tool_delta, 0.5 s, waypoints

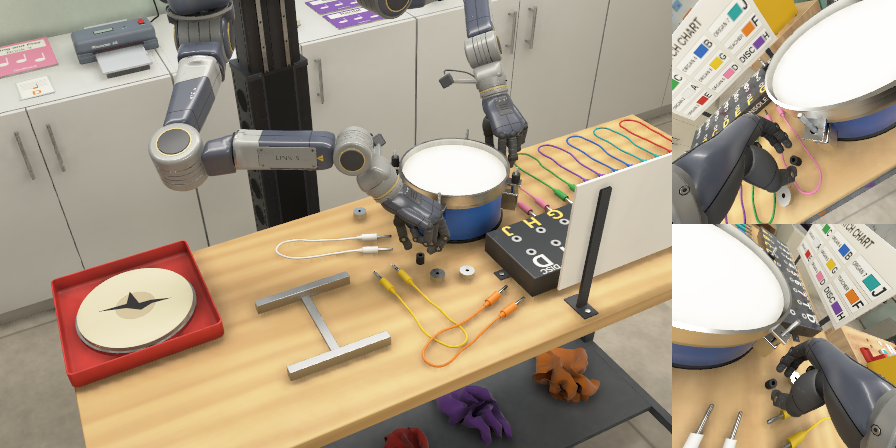R 108 820 1014, 0 100 0, 99 0 -17, 27, tips 15 26 124, 24 68 125, 6 68 125, -10 40 66, -22 39 60. L 302 819 1292, -1 100 0, -35 -1 94, 27, tips 15 -26 124, 24 -68 126, 6 -68 125, -10 -40 66, -22 -39 59. Base. Camera 866, -4 60 80, 100 6 0

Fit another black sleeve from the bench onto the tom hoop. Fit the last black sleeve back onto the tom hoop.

R501500523500500500500t500500500m500501500l500500500 L497499524500500500499t500500500i500500500m500501500r500500500l500500500 B500500500
